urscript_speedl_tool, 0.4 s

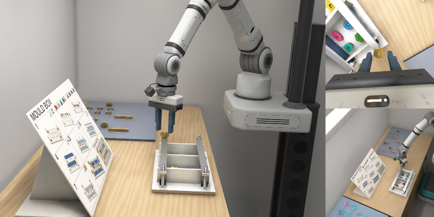R 22 439 1341, 0 100 0, -83 0 55, 39. Base. Camera 537, 1 27 96, 100 -4 0

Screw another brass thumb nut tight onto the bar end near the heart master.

speedl(in_tool([-0.041, 0.169, -0.047, 0.00, 0.01, -0.77]), a=5)
rq_move(157)
set_base([0.000, 0.000, 0.000])
